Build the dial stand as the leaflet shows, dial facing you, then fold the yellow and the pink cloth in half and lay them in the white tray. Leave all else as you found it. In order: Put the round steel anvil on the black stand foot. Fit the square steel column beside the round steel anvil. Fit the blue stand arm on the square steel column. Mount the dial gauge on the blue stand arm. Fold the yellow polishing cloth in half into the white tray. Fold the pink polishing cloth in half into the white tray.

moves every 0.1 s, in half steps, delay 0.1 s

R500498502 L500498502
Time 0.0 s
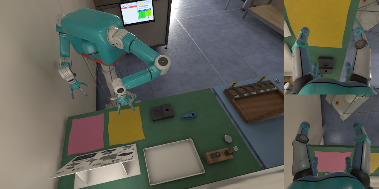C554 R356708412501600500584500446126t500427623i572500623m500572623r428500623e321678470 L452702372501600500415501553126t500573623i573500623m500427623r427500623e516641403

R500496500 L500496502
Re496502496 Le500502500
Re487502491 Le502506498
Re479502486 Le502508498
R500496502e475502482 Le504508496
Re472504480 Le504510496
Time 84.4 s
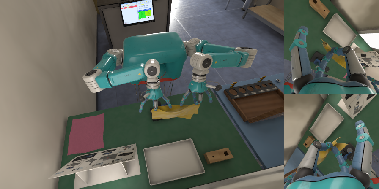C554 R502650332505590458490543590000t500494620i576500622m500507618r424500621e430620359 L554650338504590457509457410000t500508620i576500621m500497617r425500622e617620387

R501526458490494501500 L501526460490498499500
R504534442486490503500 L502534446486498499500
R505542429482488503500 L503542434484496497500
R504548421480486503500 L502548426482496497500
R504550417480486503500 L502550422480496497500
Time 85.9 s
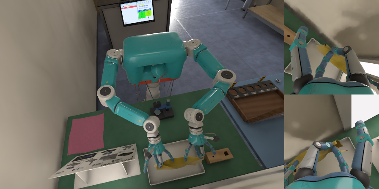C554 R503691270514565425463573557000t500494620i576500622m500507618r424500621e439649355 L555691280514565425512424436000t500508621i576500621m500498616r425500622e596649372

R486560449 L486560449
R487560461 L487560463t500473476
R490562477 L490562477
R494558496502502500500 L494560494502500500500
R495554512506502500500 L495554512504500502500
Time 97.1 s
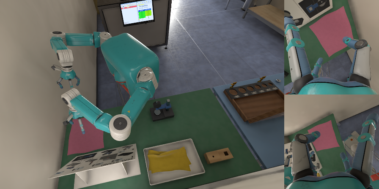C554 R366666386472594481580534549077t500455623i593500611m500545623r408500612e344625457 L388687333482598489413479456076t500545623i595500610m500455623r404500608e460643305

R502592468507510485500 L468590474507510487500
R502590470507510485500 L468590476507512487500
R504592472507512485500 L468592476507512487500
R504592472507512485500 L470590478505510488500e460540529
R502592470507510485500 L472586480505508490500e462538531
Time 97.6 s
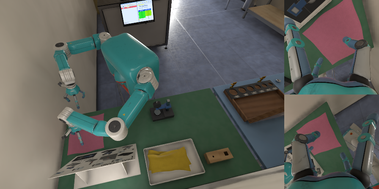C554 R367692378484598491589518542077t500455623i593500611m500545623r408500612e346642448 L379713326494600497407494464076t500545623i595500610m500455623r404500608e451656311

R502592470507510487500 L479572486503506492500e472534528
R502592472505512488500 L489554493502504496500
R502590474505510488500 L494530496
R502584478505508488500e526548474 L498512500500500500500
R503572482503506492500
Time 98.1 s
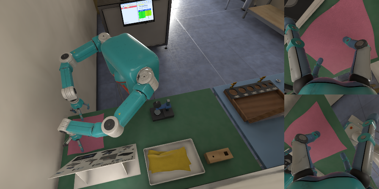C554 R368718370497600499594504534077t500455623i593500611m500545623r408500612e353657440 L375729323500600500405500468076t500545623i595500610m500455623r404500608e446662316

R501552490502504496500
R502532496
R502510500
hold
hold
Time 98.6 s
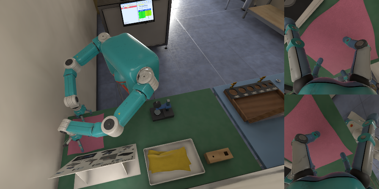C554 R368729368500600500595500532077t500455623i593500611m500545623r408500612e355662438 L375729323500600500405500468076t500545623i595500610m500455623r404500608e446662316

hold
hold
R500504500 L502504502
R502518502500502500500 L504518502
R502532504 L506532504500502500500
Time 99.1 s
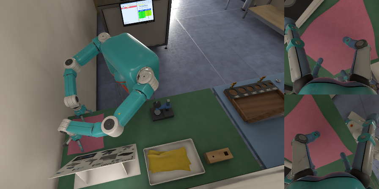C554 R368730368500600500595500532077t500455623i593500611m500545623r408500612e356663438 L375730324500600500405500468076t500545623i595500610m500455623r404500608e446663316

R502542504 L506542504
R502544502 L504544504
R502538502 L502538502
R502528502 L502528500
R502514500 L502516502
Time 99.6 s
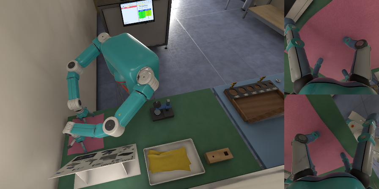C554 R368741368500600500595500531077t500455623i593500611m500545623r408500612e358669438 L376741324500600500405500469076t500545623i595500610m500455623r404500608e446669319

R502506500 L502506502
R500506502 L502504500
R500504500 L500506500
R500502500500502500500
hold
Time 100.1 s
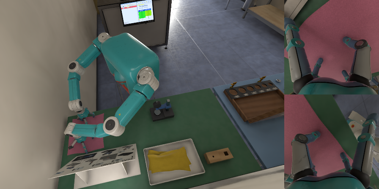C554 R368742368501600500595499531077t500455623i593500611m500545622r408500612e358670438 L376743324500600500405500469076t500544623i595500610m500455623r404500608e446670319

Rt500501500m500500501
Lt500501500
Rt500501501
Lm500501501
Rt500505501m500495501 Lt500495500m500506501
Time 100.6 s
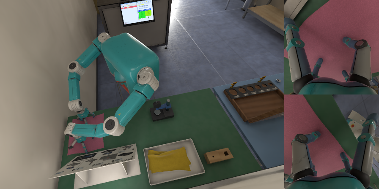C554 R368742368501600500595499531076t500455623i593500611m500545623r408500612e358670438 L376743324500600500405500469076t500544623i595500610m500455623r404500608e446670319

Rt500505500 L502504500500500500500
R500504500m500495500
Rt500505499 Lt500495500
Rt500505500m500495500 Lt500495500
Rt500505500m500499500 Lt500495500m500501500
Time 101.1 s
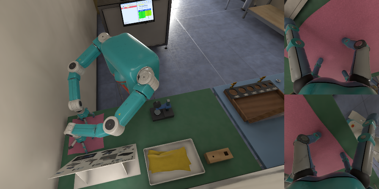C554 R368742368501600500595499531072t500459623i593500611m500544623r408500612e358670438 L376743324501600500405501469072t500541623i595500610m500456623r404500608e445670319

R500504500t500505500 Lt500495500
Rt500506500 Lt500495500m500501500
Rm500499500 Lt500494500m500501500
Rt500501499m500499500 Lm500501500
Rt500505499i502500498m500493500r497500497 L504506502t500497499m500503500
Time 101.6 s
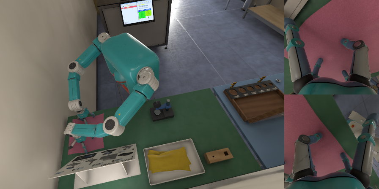C554 R368742368500600500595500531072t500461624i593500611m500546623r408500612e358670438 L376743324500600500405500469072t500539624i595500610m500454623r404500608e445670319

Rt500509498i499500500m500487499r499500499 Lt500494498i500500499m500509499r501500501
Rt500510498i497500503m500485499r502500502 Lt500490498i497500502m500514499r504500504
R500506500t500509498i495500503m500485498r504500503 Lt500490498i495500504m500515499r506500505
Rt500507498i496500503m500485498r504500503 L500506500t500491498i495500504m500515498r506500505
Rt500506499i496500503m500486498r504500503 Lt500493498i496500503m500515498r505500504
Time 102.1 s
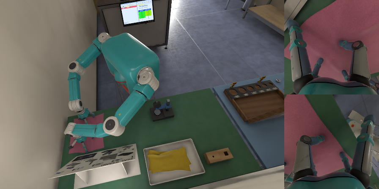C554 R369742368501600500595499531056t500470621i588500615m500540622r411500615e359670438 L377743324501600500405501469059t500530622i589500615m500457622r408500612e445670319

Rt500505499i494500504m500487498r504500503 Lm500515498r505500504
Rt500504500i496500503r503500502 Lt500496500i498500501m500514499r506500504
Rt500504500i498500501m500489499 L498506498m500514499r504500503
Rt500504500i499500500m500491499 Lt500497500
R498504502t500505499i500500499m500492499 Lm500514498r503500502
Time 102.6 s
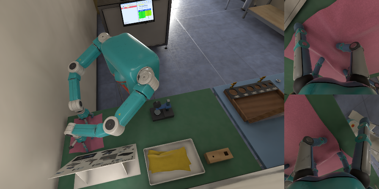C554 R368743368501600500595500531037t500476621i584500618m500527621r417500619e359670438 L377743324501600500405501469048t500523621i582500619m500462622r414500617e445670320

Rt500506499m500494499 Lt500497499i503500498m500515498r501500501
Rm500495499
Rt500506499m500495499 Lt500498500
R502504502
Rt500505499m500496499 Lt500499500m500514498
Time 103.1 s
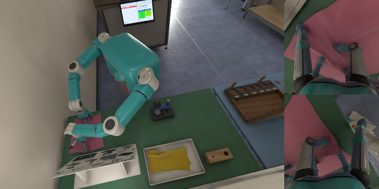C554 R368743368500600500595500531025t500481620i580500620m500520619r418500619e359670438 L377743324502600500405502469043t500521620i581500620m500464622r416500618e445670320

Rm500497500
Rt500505499 Lt500498500m500514498
Rt500505499m500498500
Rt500506499m500498500 L498506500t500498500
Rm500498500 L500506500t500497500m500510499
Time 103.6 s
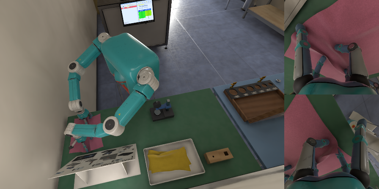C554 R367743368499600500595501530020t500483620i580500620m500516619r418500619e359670438 L376743324501600500405501469034t500519620i582500620m500472621r416500618e445670320

Rt500505499m500498500
Rt500505499m500497499 L502506500500500502500
Lt500496499m500509498
Rt500505499m500497499 Lm500509498
Rt500505499
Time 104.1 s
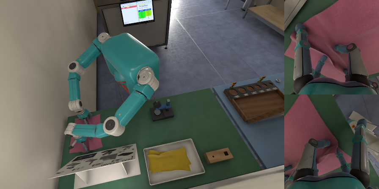C554 R368743368499600500595501530013t500487620i580500620m500513619r417500619e359670438 L376743324500600500405500469028t500516620i582500619m500475621r416500618e446670319

Lt500497499m500508498
Rm500498500
Rt500505499 Lt500497500m500505499
hold
Rm500498500 Lt500497500m500503500
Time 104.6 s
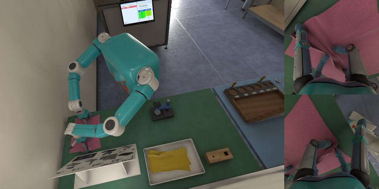C554 R367743368499600500595501530008t500489621i580500620m500511618r417500619e359670438 L376744324500600500405500469017t500514620i583500619m500483619r416500618e446670319

Rt500505499m500498500 Lt500496500m500503500
Rt500505498
R508506503m500498499 Lt500496499m500503499
Rt500505498m500498499 Lt500495498m500503499
R508504503 Lt500495499
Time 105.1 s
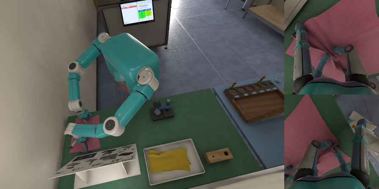C554 R367743368499600500595501530004t500491620i580500620m500509618r417500619e359670438 L376743324499600500405499469012t500512620i582500619m500486619r416500618e446670319

Rm500498500 L506504502m500502500
Lm500502500
Lt500498500m500503500
Rt500504499m500498500
Rm500498499 Lt500498500m500503499
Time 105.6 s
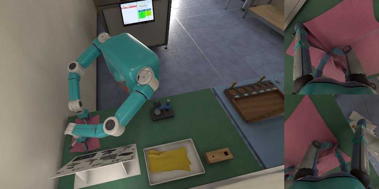C554 R367743368500600500595501530002t500492620i580500620m500508618r417500619e359670438 L376744324500600500405500469006t500507619i583500619m500488619r416500618e446670319

Lt500497500m500504499
Rt500505498m500497499
Lt500497499
Lt500497499m500505498
Rt500505498
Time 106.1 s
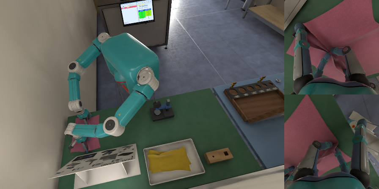C554 R367743368499600500595501530001t500493621i580500620m500508619r417500619e359670438 L376743324499600500405499469005t500506620i583500619m500488620r416500618e446670319

Lt500497499
hold
R506504504t500510494i505500496m500490494r497500498 Lt500492496i503500498m500512494r498500498
R506502504t500520486i506500496m500477482r496500497 L504502500t500482487i504500497m500525482r497500498
R506498504t500527476m500468468r497500498 L504498500t500475478i503500498m500534468
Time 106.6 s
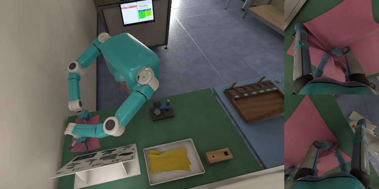C554 R368743368500600500595500530000t500494621i581500620m500507619r417500619e359670438 L376744324500600500405500469002t500505620i583500619m500490619r417500619e446670319

R504492504500500500500t500527476i504500497m500468468 L504492502t500475478r498500498
R502486504r499500499 L504486502i501500499m500533468
R502480502 L502480500
R500480502i503500498 L502478500r499500499
R498480500 L500480500
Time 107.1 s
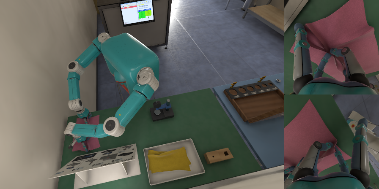C554 R368740368500600500595500531000t500495620i581500620m500507619r418500619e357668438 L376741324500600500405500469000t500504619i582500619m500490619r418500619e446669318

R500482500 L500482500
R502488502
hold
hold
hold
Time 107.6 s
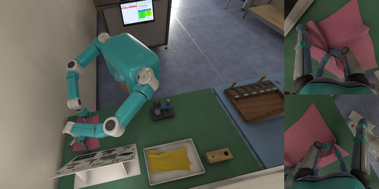C554 R368738368500600500595500530000t500495620i582500619m500507619r419500620e357667438 L376738324500600500405500469000t500504619i581500620m500490619r419500620e446668318

R502484502 L502482502
R502468500 L502466502
R500450500500502500500 L502446502500504500500
R502434502500504500500 L502432502
R502420500500506500500 L500418502500506500500
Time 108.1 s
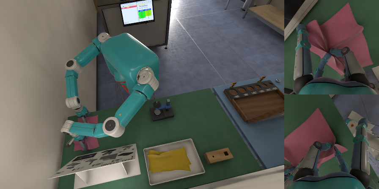C554 R368730368500600500596500529000t500495620i582500619m500507619r419500620e355662439 L376730324500600500404500471000t500504619i581500620m500490619r419500620e447663315

R502414500 L502412502500506500500
R502412500500504500500 L502410504500506500500
R502412502500504500500 L504410504500504502500
R500412504500502502500e494446498 L507410508498502504500e505452490
R500412506500498506500 L509408511498498506500e509452489
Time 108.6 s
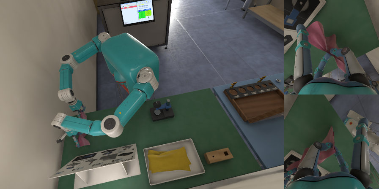C554 R368707368500600499597501525000t500495620i583500619m500507619r419500620e352650439 L376707324499600500403499475000t500504619i581500620m500490619r419500620e449651312

R497410512499494510500 L513408517499494508500e519456487
R495410514497490512500 L518410521497490512500e523456484
R495410516495486514500 L520410525495486514500
R493408519495484518500 L520408529495484516500t500477480m500532472
R494408521494482521500 L524410532493482519500t500482486i503500498m500526480r497500498
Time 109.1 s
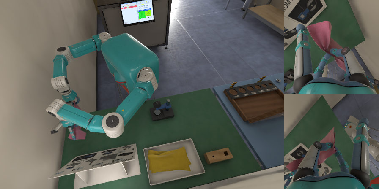C554 R366683371488599496593512534000t500495620i583500619m500507618r420500620e351635443 L380683329488599496407487466000t500504619i581500620m500490619r420500620e455639309

R492410523492480521500 L527412536492480521500t500487491i502500499m500519488r498500499
R492412523490480521500 L525412538490478521500t500490494m500515492r497500498
R492414523490478521500 L525414540487478519500i503500498
R494422521489480519500 L523424536489480517500i503500498m500515491r496500498
R493434519489482515500e494462533 L520436533491484515500t500488493
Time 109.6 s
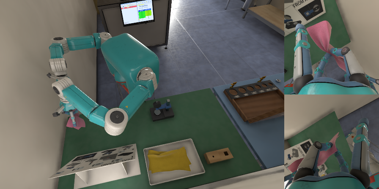C554 R363659377471594483581533549000t500495620i583500619m500507618r420500620e349622451 L386659339471594482419466452001t500505620i582500620m500491620r420500621e459627309

R495454512493488511500 L514452523493488511500m500516490
R497468508495492508500 L509466515494492506500
R498484502 L505484508498496504500t500488492r499500499
hold
Li503500498r501500500
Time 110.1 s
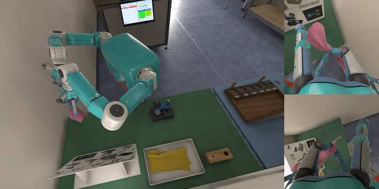C554 R362650379466591475573542553000t500495620i583500619m500507618r420500620e348617455 L388650343465590476427457447001t500504621i582500620m500490620r417500619e459622310

R502498500 Lr503500501
Lr504500502
Lr505500502
Lm500517490r505500502
Lt500487491m500518489r504500502
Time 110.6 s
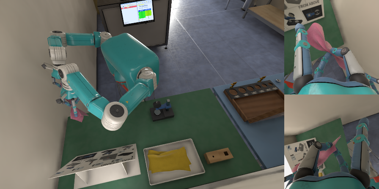C554 R362650379466591475574542553000t500494621i583500619m500506618r419500620e348617455 L388650343465591476427458447001t500504621i582500619m500490620r422500620e459622310

Rt500527475 Lt500486490m500519487
Lt500485489m500520486 B499500504
Lm500521486 B496500513
L502496502t500484489m500522485 B492500526
L506494504498498500500t500483488m500523484 B489500538
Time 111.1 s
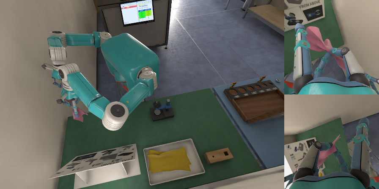C554 R364650377467591475572542555000t500495621i583500619m500506618r419500620e349617452 L391650342466591475428458445001t500504621i582500619m500490620r424500622e465622312

L506496502t500483487m500523483 B486502547
R502498498500498500500 L502498500500500500500t500482486m500524482 B483503557
Lm500525481 B480504569
R504498500 L504498500t500481485m500526480 B479505580
R504496502 B478507590
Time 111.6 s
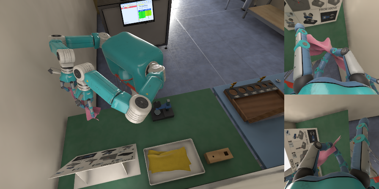C554 R381650369471591469561542567000t500494621i583500619m500506618r419500620e354617439 L414650339471591469439458433000t500504621i583500619m500490620r424500622e493622322

Lt500480484m500527478 B477508597
Lt500479484m500528478 B477509602
L502496502t500479483m500528477 B479512600
Lt500478482m500529476 B480514597
Lm500530475 B481516592
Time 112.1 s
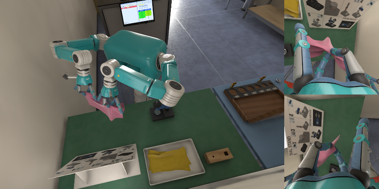C554 R409650360480591463542542580000t500495621i583500619m500506618r419500620e364617420 L448650340480590462458457420000t500504621i583500619m500490620r424500622e529622343

Lt500477481m500530474 B484518584
Lm500531473 B486520573
Lt500475478m500533470 B489522562
L498498500 B492523549
R500498500 Lt500475477m500534468 B496525529
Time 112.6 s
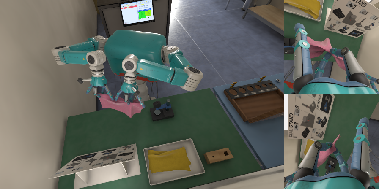C554 R430650356488591460526542587000t500495621i583500619m500506618r419500620e373617407 L472650344488590459474457413000t500504621i583500619m500490620r424500622e549622361

Lt500474477 B499526519
L498498500t500474476m500535467 B503527517
Lt500473475m500535466 B506529522
Lm500535465 B509530525
B512531533
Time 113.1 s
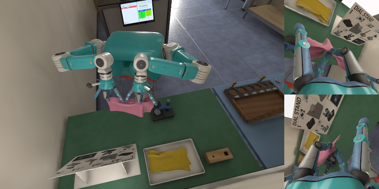C554 R443650348494591458513542590000t500495621i583500619m500506618r419500620e380617389 L487650341493590458486457411000t500504621i583500619m500490620r424500622e561622369

B515533542
L502498500 B516535548
B517537551
B517539550
B516542548
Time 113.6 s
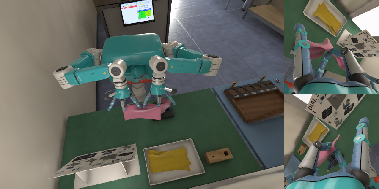C554 R469650332504591458491542590000t500494621i583500619m500506618r419500620e398617356 L513650337504590458509457410000t500504621i583500619m500490620r424500622e578622382

B515544543
B513546534
B510548523
B507550511
B504552498
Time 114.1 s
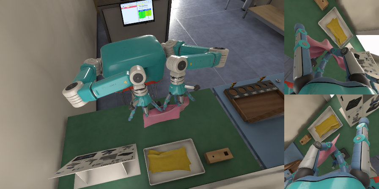C554 R493650324513591460472542586000t500494621i583500619m500506618r419500620e417617334 L535650338513591460528458414000t500504621i583500619m500491620r424500622e588622395

hold
hold
Rm500469470
hold
hold
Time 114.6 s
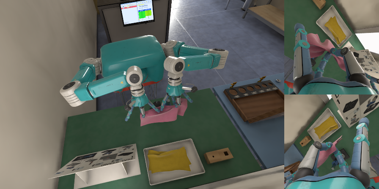C554 R489650325512591460475542587000t500494621i583500619m500506618r419500620e414617337 L531650337512590459525457413000t500504621i583500619m500491620r424500622e587622393

hold
hold
hold
hold
L498496502
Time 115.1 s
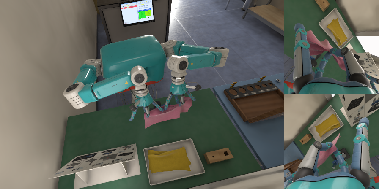C554 R491650324512591460474542587000t500494621i583500619m500506618r419500620e414617337 L533650337512591459526458413000t500504621i583500619m500490620r424500622e587622393

B500500501
hold
hold
R492496497500502500500 L494500498500502500500
R489500493 L491500493
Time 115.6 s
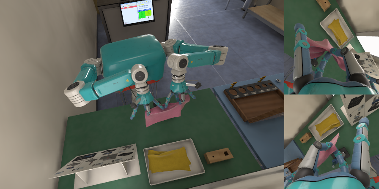C554 R491650326512591460473542587000t500494621i583500619m500506618r419500620e414617337 L533650339512590459526457414000t500504621i583500619m500490620r424500622e587622394

R496496504
R505494510 L503494510
L504496506
R504500500500498500500 L504500502500498500500
hold
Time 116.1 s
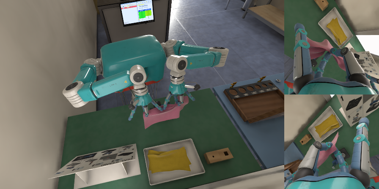C554 R490650325512591460474542587000t500494621i583500619m500506618r418500620e414617337 L532650337512590459525457413000t500504621i583500619m500490620r424500622e587622393

L500496504
hold
hold
hold
hold
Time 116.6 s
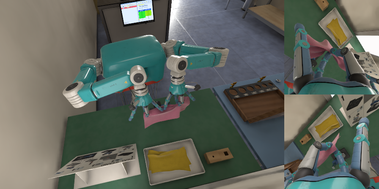C554 R491650325512591460474542587000t500494621i583500619m500506618r418500620e414617337 L533650337512590459526457413000t500504621i583500619m500490620r424500622e587622393

hold
hold
hold
R503504492498502498500 L503506490498500500500
R506514479494502498500 L508514477494502498500
